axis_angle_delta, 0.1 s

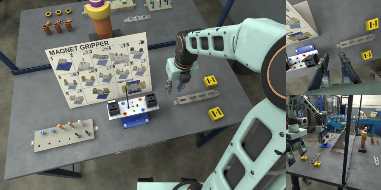R 461 16 155, 0 1 -100, 24 -97 -1, 37. Base. Camera 87 145 824, 46 1 -89, 1 -100 0

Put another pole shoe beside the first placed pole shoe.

position: 1.5 -5.3 -2.0; rotation: -0.89 -0.46 0.01 0.4; gripper: 3.7
